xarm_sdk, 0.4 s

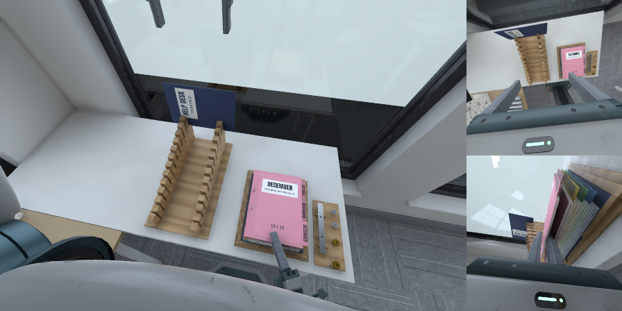R 322 -93 71, 91 42 -3, -2 -4 -100, 14. L 539 184 656, 0 0 -100, 0 -100 0, 128. Base. Head 12 54. Camera 124 16 819, 57 12 -81, 20 -98 0
right.set_servo_cartesian([321.9, -92.8, 71.3, -91.9, -1.4, -65.3])
right.set_gripper_position(93)
left.set_servo_cartesian([538.8, 183.6, 656.0, 179.9, 0.1, 0.1])
left.set_gripper_position(850)
base.move(0.0, 0.0, 0.0)
head.move(11.6, 54.5)

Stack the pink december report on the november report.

right.set_servo_cartesian([283.6, -123.4, 73.1, -92.2, -1.5, -65.3])
right.set_gripper_position(94)
left.set_servo_cartesian([538.0, 183.0, 656.5, 180.0, 0.0, 0.1])
base.move(0.2, -0.1, 0.0)
